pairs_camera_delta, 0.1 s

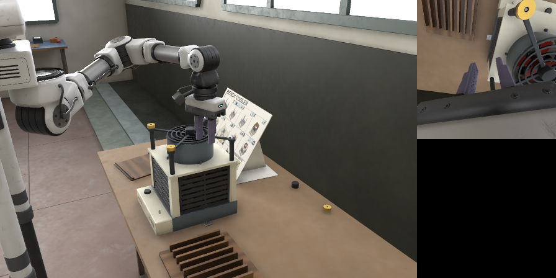R -9 -5 1050, 1 92 39, -75 -25 61, 35. Base. Camera 725, -2 -92 -40

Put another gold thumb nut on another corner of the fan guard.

position x=+47 y=-3 z=+0 rotation rx=-0.3 ry=-14.9 rz=-7.2 | base forward=+0 left=+0 turn_left=+0.0
